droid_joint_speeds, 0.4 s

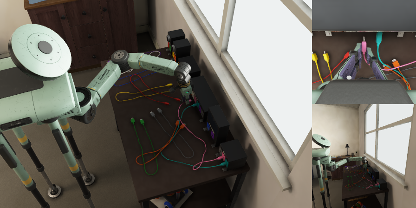R joints -46 96 80 94 89 94 134, 791 -12 60, 14 0 -99, -4 -100 0, 11. Torso joints 541. Base. Camera 276 -1103 1483, 19 61 -77, 95 -33 -3

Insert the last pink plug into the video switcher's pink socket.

[0.06, 0.01, 0.01, -0.10, 0.00, 0.00, 0.04, 1.00, 0.000, 0.000, 0.000, 0.000]
